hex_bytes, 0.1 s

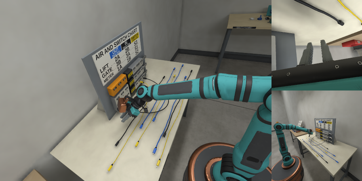R -171 661 507, -72 65 -24, 32 1 -95, 22. Camera 756, -9 65 75, 99 13 0

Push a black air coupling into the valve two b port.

7DB86E86571C80173DCDE
